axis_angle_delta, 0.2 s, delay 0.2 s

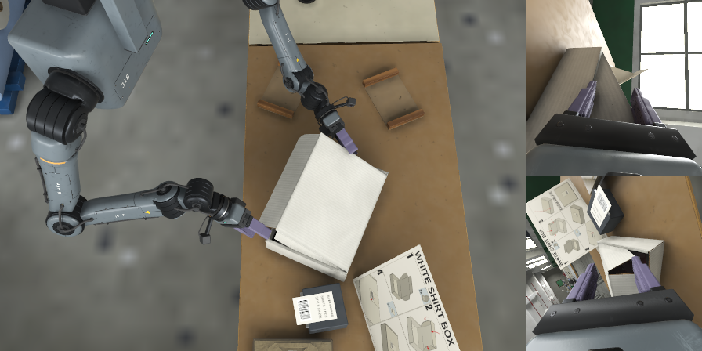R 487 -240 219, 74 -2 -67, -67 2 -74, 62. L 646 119 138, 80 -59 -15, -1 -27 96, 63. Base. Camera 717 -582 1603, -19 34 -92, 93 37 -5

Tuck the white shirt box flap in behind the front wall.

right position: 0.4 7.6 0.3; rotation: 0.12 0.81 -0.58 3.9
left position: -0.1 -0.1 -0.3; rotation: 0.69 0.64 -0.33 0.3; gripper: 6.3
base: 0.0 0.0 0.0
